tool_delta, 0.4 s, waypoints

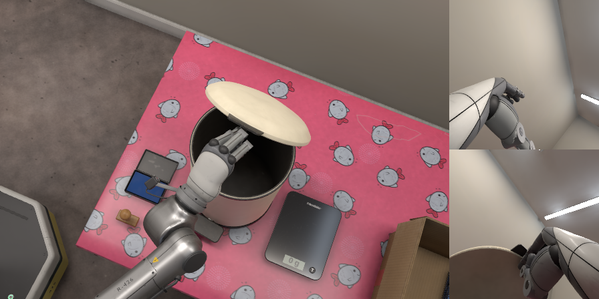R 87 924 365, 64 29 71, 19 -96 21, 0, tips 22 47 87, 18 53 135, 6 48 80, -11 43 71. L -590 683 835, 93 -17 -34, -28 30 -91, 104, tips 9 10 133, 25 -112 135, 7 -113 135, -11 -113 131. Camera 1451, 5 94 33, 100 -6 0

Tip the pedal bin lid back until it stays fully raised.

R519565577521500501500t500500500i500500500m500500500r500500500 L500500500500500500500
